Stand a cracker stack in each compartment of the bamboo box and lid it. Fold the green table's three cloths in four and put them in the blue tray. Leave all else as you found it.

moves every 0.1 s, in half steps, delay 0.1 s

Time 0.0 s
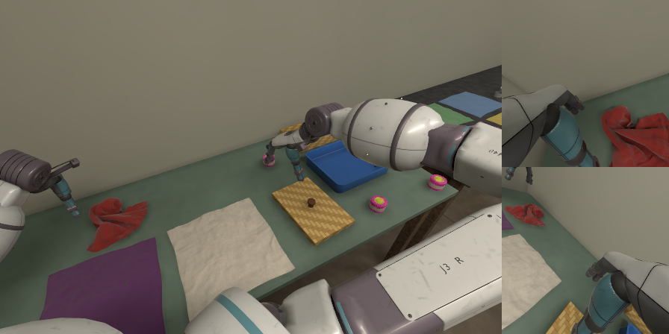C540 R521639409499600499430500571119t521486652i530630654m506630655e604563301 L341643383500600501570500429119t522514652i530370654m506370654e325634263

hold
R513502499500504500500t500503501i500497501m500496500
R534506498500510500500t500507501i500493501m500493500
R559512497500518500500t500510501i500490501m500490500
R579516496500526500500t500510500i500490500m500490500
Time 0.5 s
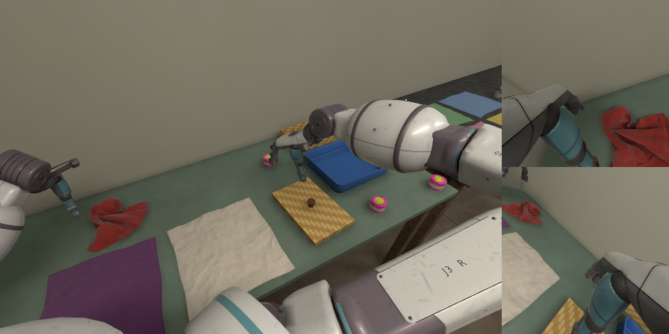C540 R525640409499600499433500575112t521492653i530623655m506625654e604563298 L341643383500600501570500429119t522514652i530370654m506370654e325634263

R593516496500530500500t500510500i500491500m500489500
R596518495501532498500t500505501i500498500m500498500
R596518495501532498500t500515501i500491501m500495500
R596518495501530498500t500502500i500499500m500498500e485468460
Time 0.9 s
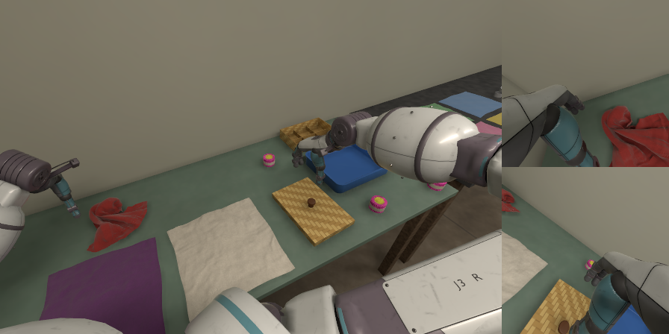C540 R545643408499600500451500587092t522503654i530615655m506615654e604558288 L341643383500600501570500429119t522514652i530370654m506370654e325634263

R596518495501530498500t500502500i500499500
R596518495501530498500t500510500i500493500m500494500
R595518497500532500500t500497499i500500499m500499500
R595518497500532500500m500501500
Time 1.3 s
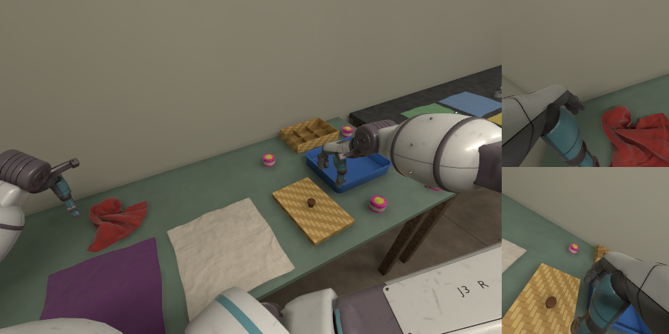C540 R565647407499600500472500596076t521512654i530608655m506610655e601553280 L341643383500600501570500429119t522514652i530370654m506370654e325634263

R595518497499530497500
R594518494499530497500i500502500
R595518497501532498500e486480500
R596520495501532498500e493490500
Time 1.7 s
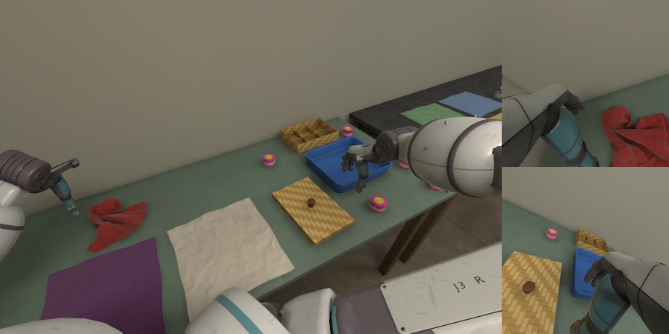C540 R585651406499600500495500600087t521504653i530612654m506612654e598548278 L341643383500600501570500429119t522514652i530370654m506370654e325634263

R593528496501528498500e494490510
R588536497499526497500e488484526
R578548500499524497500
R565558499501520498500
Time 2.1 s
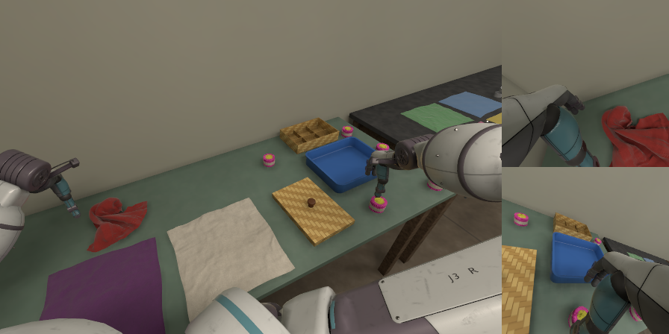C540 R604658405499600500515500599088t521504653i530612655m506612654e597547280 L341642383500600501570501429119t522514652i530370654m506370654e325633263

R548556500501514498500
R536542499501510498500
R522526500
hold
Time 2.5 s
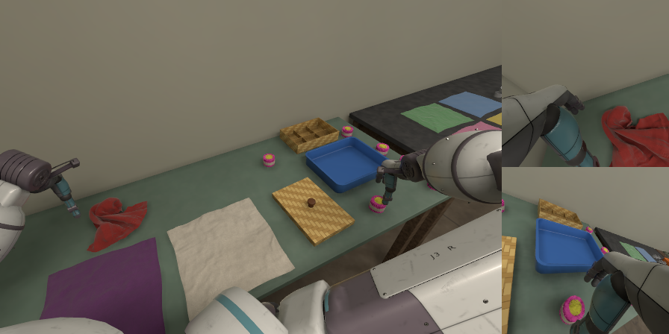C540 R614668405500600500525500597088t521504653i530612655m506612654e596546288 L341643383500600501570500429119t522514652i530370654m506370654e325634263

hold
R497498501498500499500
hold
R500500500
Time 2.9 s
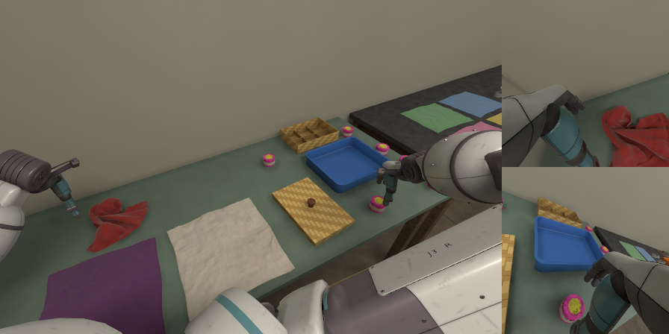C540 R614668405500600500525500597088t521504653i530612655m506612654e595546289 L341643383500600501570500429119t522514652i530370654m506370654e325633263

hold
R500508500
R498518499
R497532501
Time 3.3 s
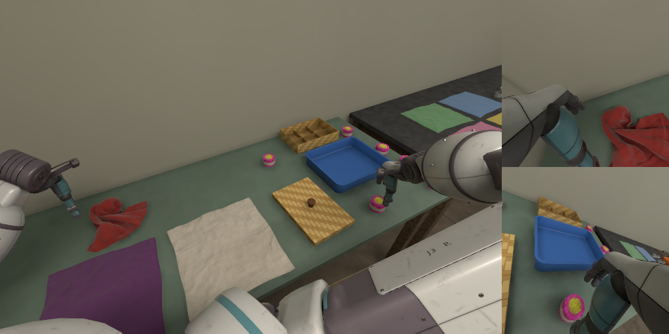C540 R614669405500600500525500597088t521504653i530612655m506612654e595546290 L341643383500600501570500429119t522514652i530370654m506370654e325633263

R494542501
R494548501
R494546501
R496538502
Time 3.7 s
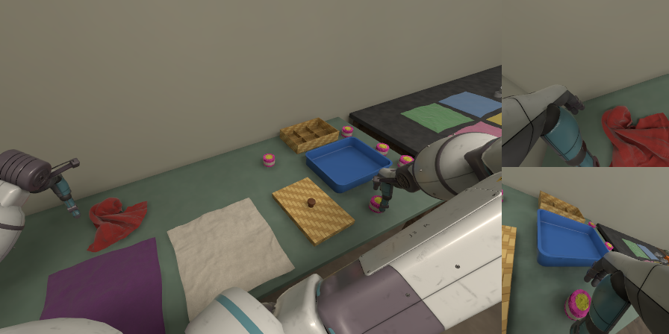C540 R614678405500600500525500597088t521504653i530612655m506612654e592544298 L341643383500600501570501429119t522514652i530370654m506370654e325633263

R497528501
R498516499
hold
hold
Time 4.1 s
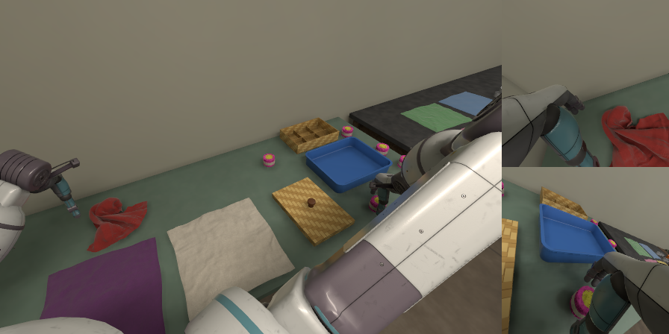C540 R613683405500600500525500597088t521504653i530612655m506612654e585541311 L341643384500600501570500429119t522514652i530370654m506370654e325633263

Rt500502500
Rt500505500i500496500m500496500
Rt500506500i500495500m500495500
Rt500506500i500495500m500495500
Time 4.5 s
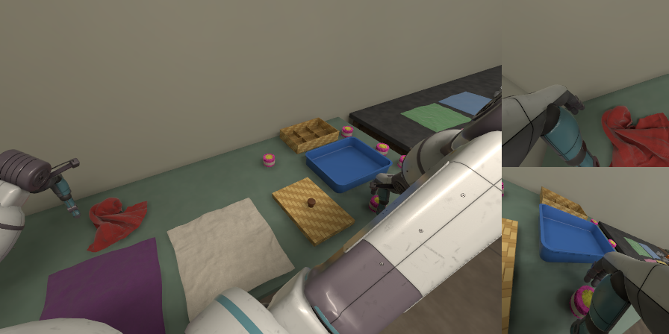C540 R613683405500600500525500597082t521507653i530610655m506610654e585541312 L341643383500600501570500429119t522514652i530370654m506370654e325633263

Rt500505500i500495500m500495500
Rt500505500i500495500m500495500
Rt500505500i500495500m500495500
Rt500504500i500495500m500495500
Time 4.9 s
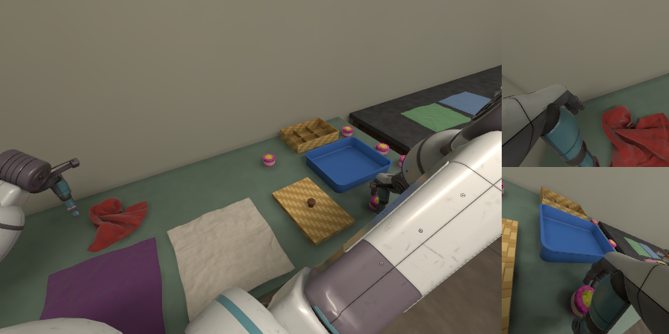C540 R613683405500600500525500597070t522514653i530604655m506604655e584541312 L341643383500600501570500429119t522514652i530370654m506370654e325634263

Rt500504500i500495500m500495500
Rt500504500i500495500m500495500
Rt500504500i500495500m500495500
Rt500503500i500495500m500495500
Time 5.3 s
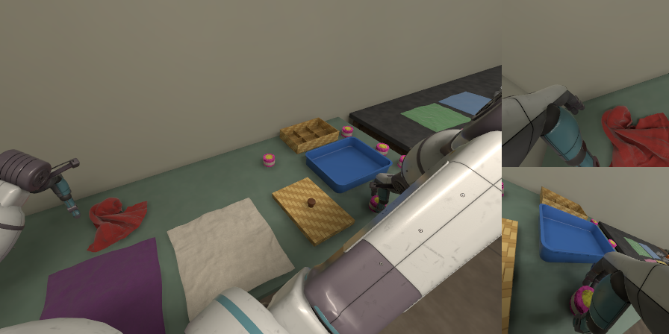C540 R613683405500600500525500597058t522519653i530597655m506598655e584541312 L341643383500600501570500429119t522514652i530370654m506370654e325634263

Rt500504500i500495500m500495500
Ri500495500m500495500
Rt500499500i500495500m500500499
Rt500503500i500499500m500499500
Rt500507499i500498499m500499499
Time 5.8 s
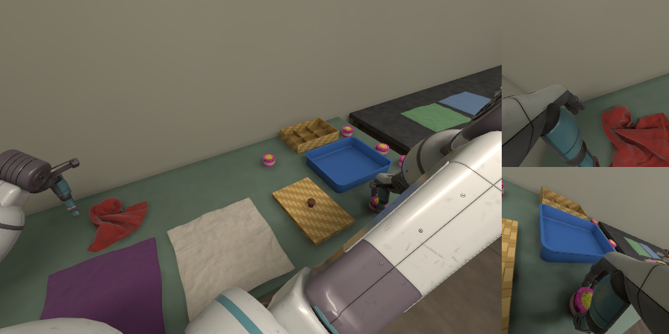C540 R613683405500600500525500597052t522520653i530592655m506593655e585541312 L341643383500600501570500429119t522514652i530370654m506370654e325633263

Rm500498500
Ri500497500m500497500
Ri500496500
Rt500505500
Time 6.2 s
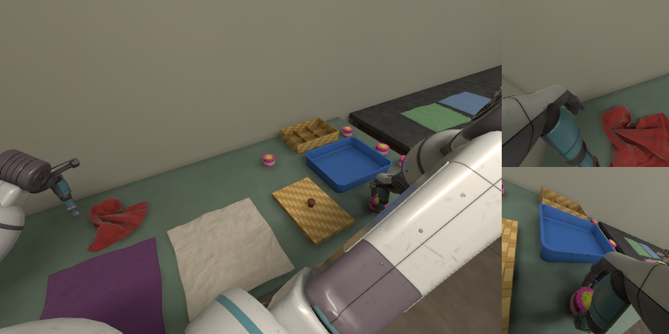C540 R613683405500600500525500597051t522521653i530592654m506594655e585541312 L341643383500600501570500429119t522514652i530370654m506370654e325633263

Rm500497499
R500486500 L492500490500504500500t500497501i500503501m500504500
R500464500 L480502475500508500500t500493501i500507501m500507500
R500434500 L464502456500514500500t500490501i500510501m500510500
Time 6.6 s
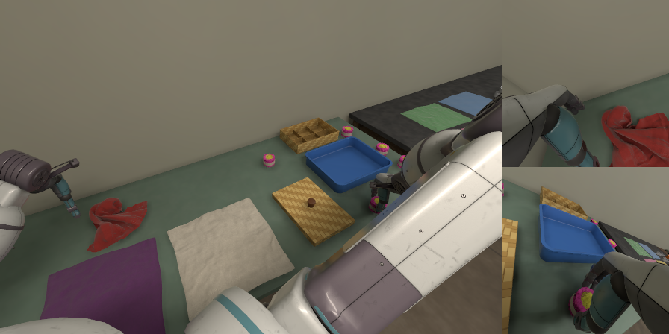C540 R613683405500600500525500597051t521521653i530592655m506593655e586541310 L341643383500600500569500428119t522513652i530371654m506371654e324634262

R499410502 L453502439500520500500t500490500i500510500m500510500
R490408520502502501500e513500439 L443502433500524500500t499490500i500509500m500511500
R474422548500506500500e483480501 L441506433501524498500t500495501i500502500m500502500e462512414
R460444574498508499500e470474547 L440510435499524497500t500485501i500509501m500505500e466510412
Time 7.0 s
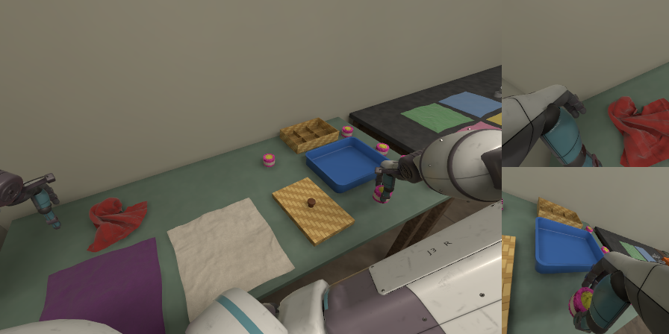C540 R613666407500600501526499597051t521521653i530592655m506593654e594545290 L332643371499600501559501419095t522500653i530385655m506384654e318637249

R501514487500498500500e505506492 L495504504500500500500t500498500i500502500m500502500 B500500500
Re517514470 Lt500498500
Lt500489500i500507500m500506500 B500500498
L499496497502502501500t501477499i500515500m500509500
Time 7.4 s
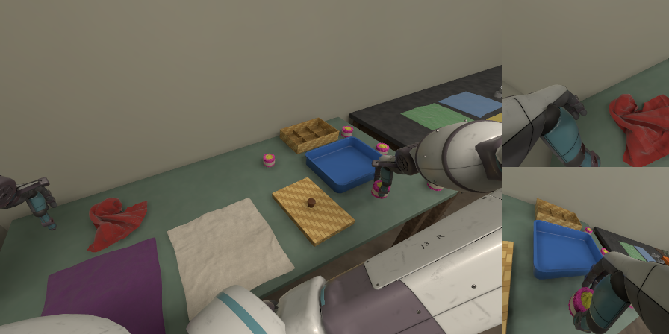C540 R612665408500600500527500596051t521521653i530592655m506593654e593544291 L331644372500600500558500418085t521493654i530389655m506387654e317637248

Lt501478498i500515499m500508499
L496502502498498499500i500509499
L496502500498498499500t500496499e508516510
R498498499 Le511528512
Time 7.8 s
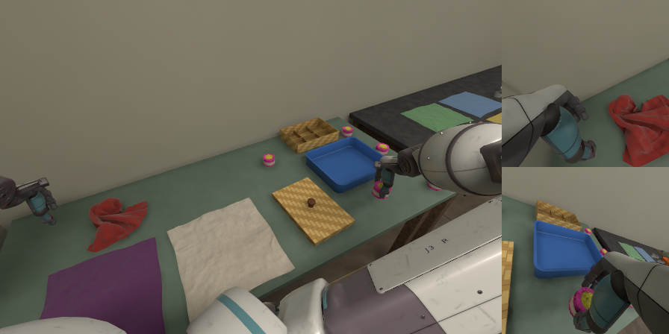C540 R612665408500600500526500596051t521521653i530592655m506593654e594544290 L332643371499600500558501418049t523470653i530405654m506396654e317637248

hold
L502500501500500500500
hold
hold
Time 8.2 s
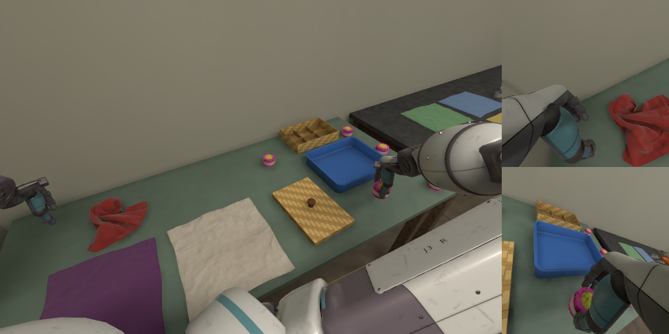C540 R612665408500600500527500596051t521521653i530592655m506593654e594544290 L332643371499600500558500418048t522469652i530405654m506397653e319641250

hold
Lt499512501i500497500m500506501
Lt499516501i500494500m500503501
Lt499517501i500491500m500498501
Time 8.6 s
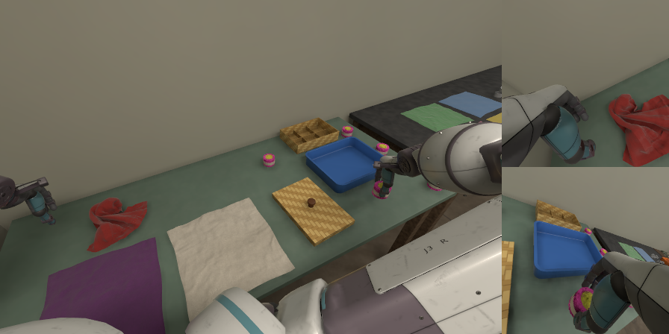C540 R612665408500600500527500596051t521521653i530592655m506593654e594544290 L331644371500600500558500418050t522472653i530405654m506398654e319641250

Lt500513500i500490500m500492500
Lt500512500i500489500m500489500
Li500492500
Lt500505500
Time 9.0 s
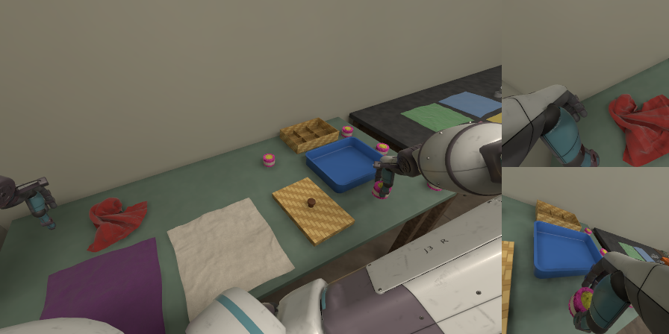C540 R612665408500600500527500596051t521521653i530592655m506593654e594544290 L331643371500600500558500418078t521491653i530393655m506392655e319641250

hold
R498494511 L502500501m500499500
R493484529 L502500504
R490476553500498500500 L505500508
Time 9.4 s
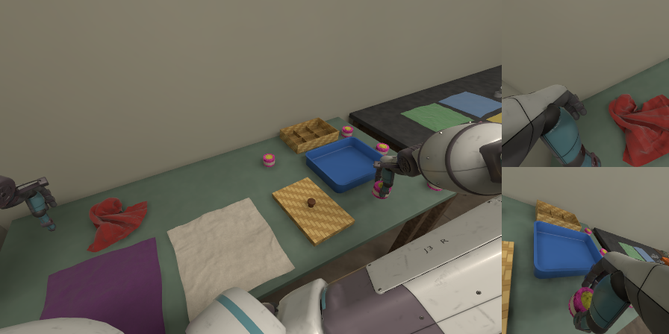C540 R612664409500600500527500596051t521521653i530592655m506593654e594544291 L332643371500600500558500418087t521496653i530388655m506388655e319641250

R488470573 L505500510
R493472586500498500500 L507500512
R497476590501496498500 L507500512
R502484594501496498500 L507502512
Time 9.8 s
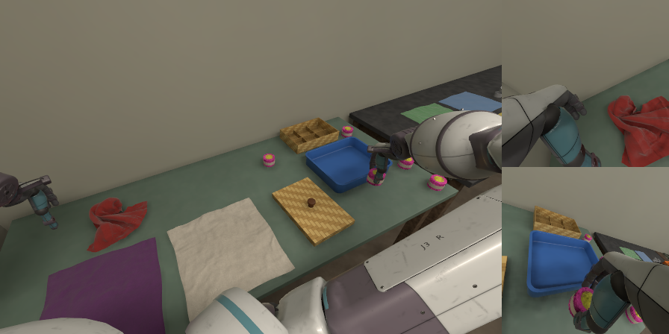C540 R610659423500600500525500597051t521521653i530592655m506593654e596549297 L332643373500600500558500418088t521496653i530388655m506388655e320640252

R503490595501496498500 L507502512
R506494594500496500500 L507502512
R506496594502496501500t501507499 L505500510
R506496594503496499500 L506500509
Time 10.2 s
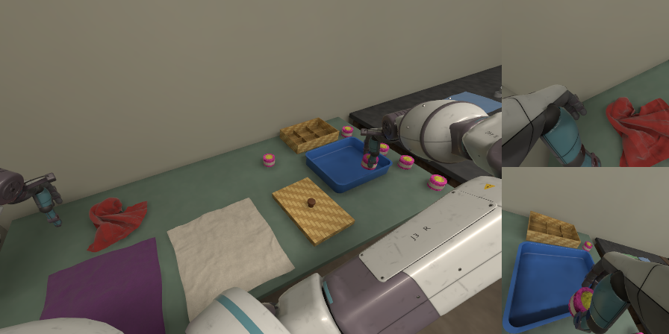C540 R611656443500600499522501598051t521521653i530592655m506593654e599560311 L334644376500600500558500418088t521496653i530388655m506388655e321640254

R506496594501496498500 L506500509
R505494591501496498500 L505500510
R506496587503496499500 L505500510
R506496573504496498500 L506500509
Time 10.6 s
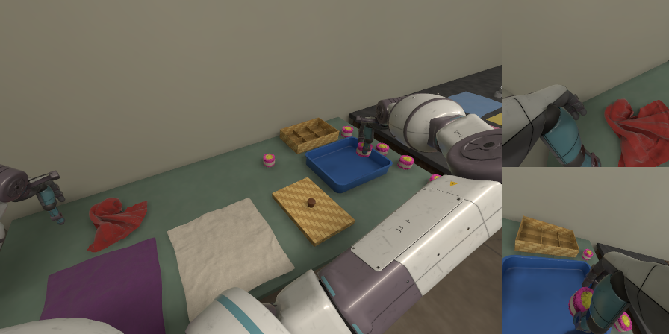C540 R612655462500600499519501598051t522521653i530592655m506593654e598573326 L335643378500600500558500418088t521496653i530388655m506388655e322640256

R504498553 L504500505
R503498528501498498500 L501500503
R501498510
hold
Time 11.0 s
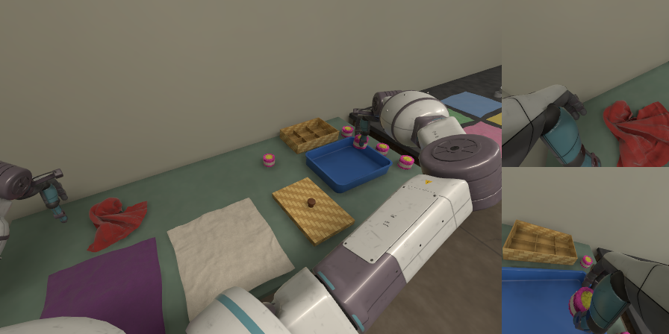C540 R613655474500600500517500599051t522521653i530592655m506593654e596582337 L336644379500600500558500418088t521496653i530388654m506388655e322640257

hold
R500500500
L500500500
R497500501
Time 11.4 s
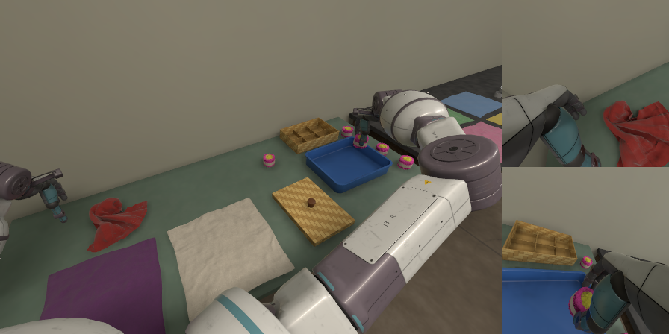C540 R613655474500600500517500599051t522521653i530592655m506593654e596582337 L336644379500600500558500418088t521496653i530388655m506388655e322640257

B500499500
R497498498
R496500500 B500498499
R494500498 B500497499
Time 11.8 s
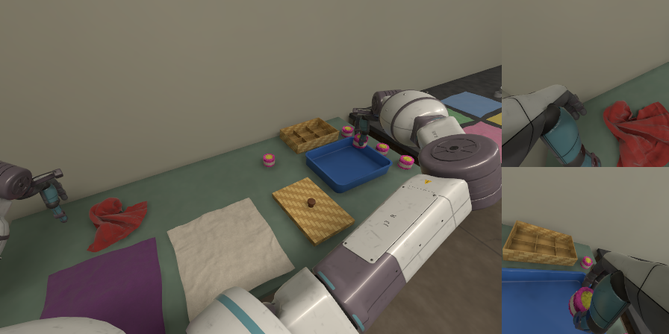C540 R612655474500600500517500599051t522521653i530592655m506593654e596582337 L336643379500600500558500418088t521496653i530388654m506388655e323640257

R494500498 B499497499
R494500498 B499497499
R491498496 B500497499
R488498497 B500496499
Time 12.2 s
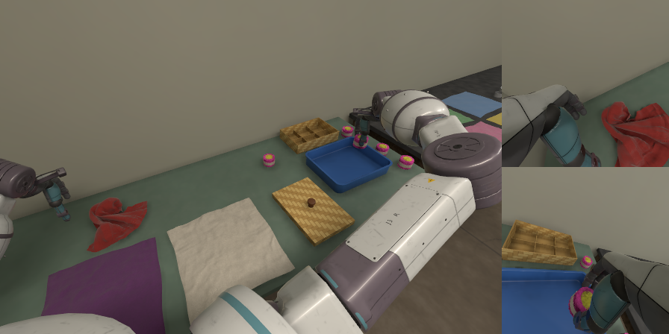C540 R613655474500600500517500599051t522521653i530592655m506593654e597581337 L338643381500600500557500418088t521496653i530388654m506388655e324640258

R487500499 B499495499
R487500499500498500500e497488498 B499495498
R488500497 B500495498
R484500495 B500494498
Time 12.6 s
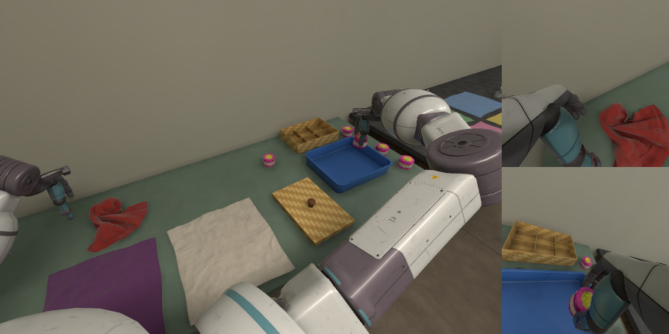C540 R613655475500600500517500599051t522521653i530592655m506593654e599579337 L340643383500600500557500418088t521496653i530388655m506388655e325640260

R482500495 B499494498
R482500495 B499493498
R482500495 B499493498
R482498495500498500500 B499492498
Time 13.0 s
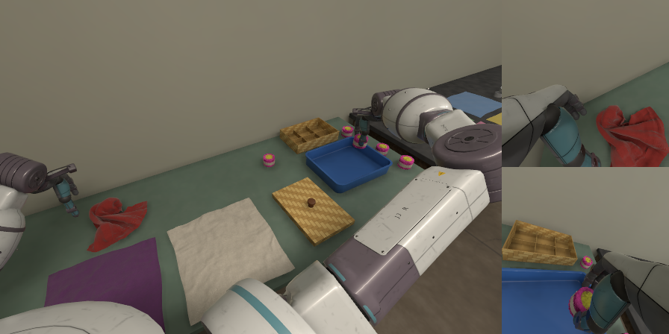C540 R613655474500600500517500599051t522521653i530592655m506593654e601577337 L343644385500600500557500418088t521496653i530388654m506388655e328640263

R477500495 B499492498
R477500495 B499492497
R477500495t500506499 B499492497
R477498495 B499491497
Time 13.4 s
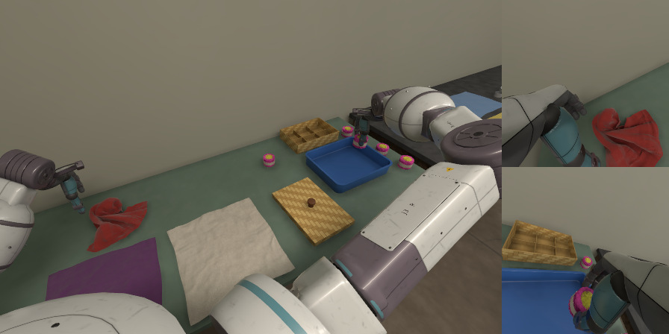C540 R613655474501600500517500599051t522521653i530592655m506593654e604575337 L347644388500600500556500417088t521496653i530388654m506388655e331640266

R475498494500498500500 B499490497
R473500494 B499490497
R473502494 B499490497
R471502493499498502500 B499489497
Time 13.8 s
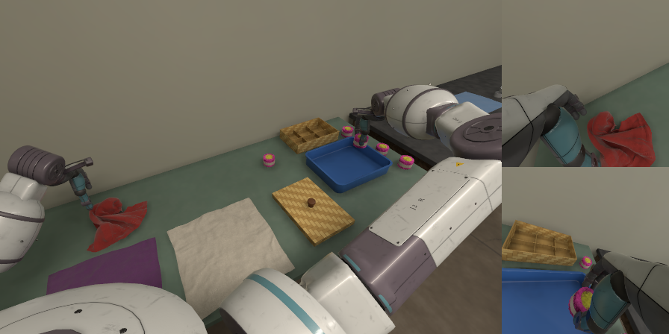C540 R613655475501600500517500599051t522521653i530592655m506593654e608572337 L352643392500600500555500417088t521496653i530388654m506388655e334640270

R470498491 B499489497
R469500492 B498489497
R469500492500498500500 B498488496
R468498491 B499488496
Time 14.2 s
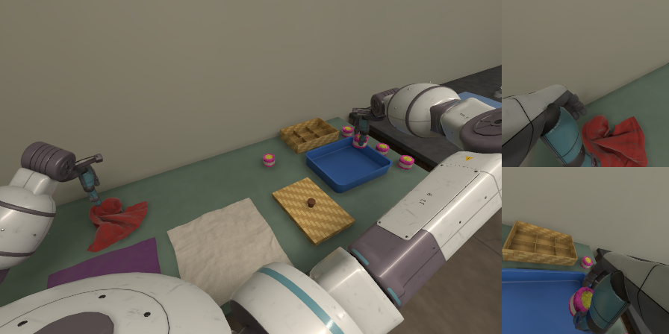C540 R612655475500600500517500599051t522521653i530592655m506593654e612569338 L357644396500600500554500416088t521496653i530388654m506388655e338640274

R469498492 B499488496
R466502494500498500500 B498487496
R465500492 B498487496
R466500490500498500500e489478498 B499487496
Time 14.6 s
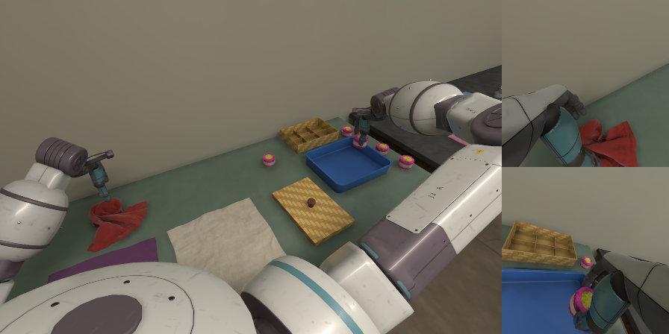C540 R613655475501600500517500599051t522521653i530592655m506593654e616566339 L364644400500600500553500415088t521496653i530388654m506388655e343640279

R463498491e488478500 B499486496
R460498491499498502500e489480498 B498486496
R460502491499498502500e489484498 B498486496
R463500491500498500500 B498486495
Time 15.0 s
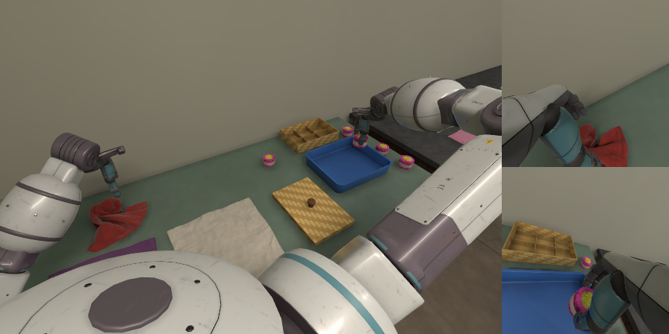C540 R613655475500600500517500599051t522521653i530592655m506593654e620562341 L370644405500600500552500415088t521496653i530388654m506388655e349640284

R462498490500498500500 B498485495
R459500490 B498485495
R459502490500498500500 B499484496
R459500490500496500500 B499484496
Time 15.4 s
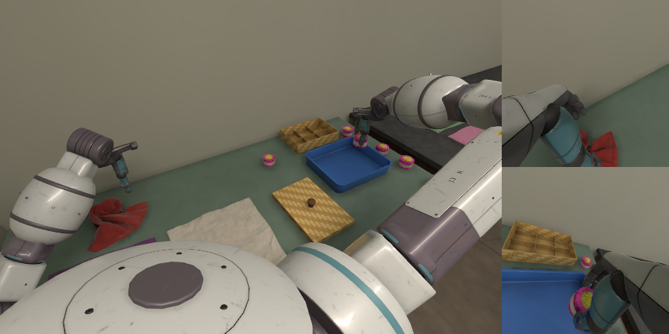C540 R613655474500600500517500598051t522521653i530592655m506593654e624558343 L378643411500600500551500414088t521496653i530388654m506388655e354640289

R457498489 B498484495
R457500489 B498484495
R458500487499498502500 B498484495
R457500489 B498484495
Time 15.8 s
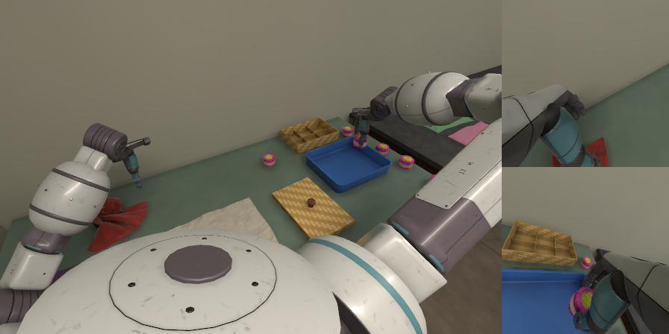C540 R613655475500600500517500599051t522521653i530592655m506593654e628554345 L386643416500600500550500413088t521496653i530388654m506388655e361640296

R454500490500498500500 B498484495
R454500490500498500500 B498483495
R454500490e482478505 B498483495
R455500488500498500500t499506500 B498483494
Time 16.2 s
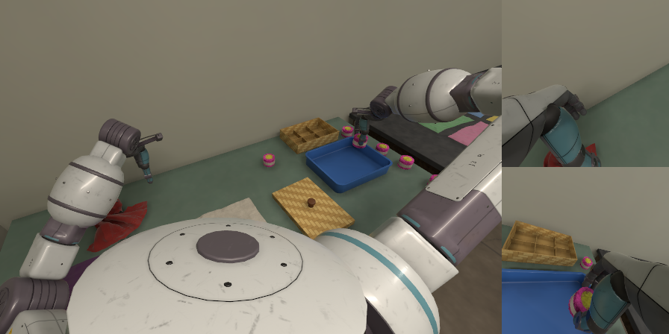C540 R613655475500600500517500599051t522521653i530592655m506593654e633551347 L395644422500600500549500413088t521496653i530388654m506388655e367640301

R455500488500496500500 B498483494
R453500489 B498482495
R453500489 B498482495
R453500489499498502500 B498482495
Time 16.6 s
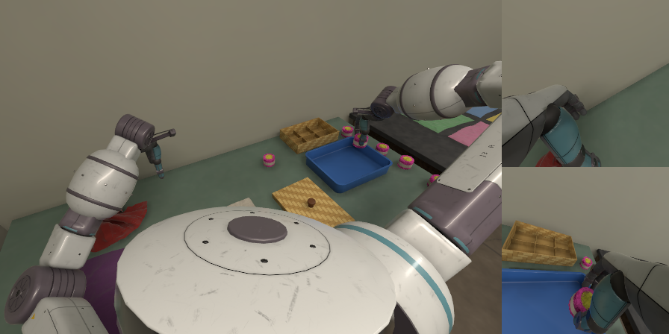C540 R613655475500600500517500599051t521521653i530592655m506593654e638547350 L404643428500600500547500412088t521496653i530388654m506388655e375640308

R451500488e482484505 B498482494
R451500488500498500500e480484506 B498482494
R451500488500496500500e484486506 B497482494
R453500489e488490504 B498482495
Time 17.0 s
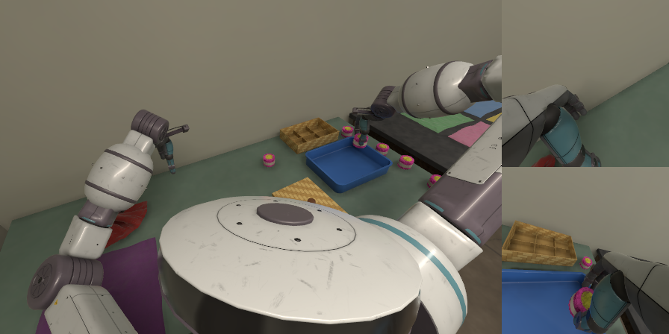C540 R613655475500600500517500599051t521521653i530592655m506593654e642544354 L413644434500600500546500411088t521496653i530388654m506388655e382640314

R453500489 B498482495
R451502488500498500500 B498482495
R450500489 B498482494
R452498486500496500500 B498482494
